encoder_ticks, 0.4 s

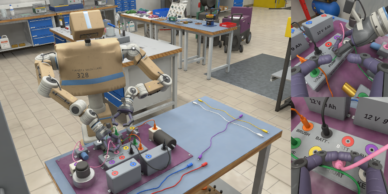R joints 85 0 -121 60 -14 -10 -156, 591 46 60, 56 52 -65, 65 -76 -4, 0, tips 0 -9 128, 0 3 129. L joints 41 38 -66 118 -4 -49 149, 492 82 138, 78 -48 -41, -52 -85 0, 26, tips 0 22 130, 0 -21 130. Torso joints 495. Base. Camera 1706 -95 906, -87 23 -44, 28 96 -4
3019,2045,668,2734,1894,1930,279,0,0,-9,128,0,3,129,2517,2476,1296,3391,2004,1495,3744,26,0,22,130,0,-21,130,495,0,0,2048

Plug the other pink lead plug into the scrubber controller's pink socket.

3019,2046,668,2735,1895,1929,278,26,0,-22,131,0,21,131,2517,2476,1296,3391,2004,1495,3744,26,0,22,130,0,-21,130,495,0,0,2048
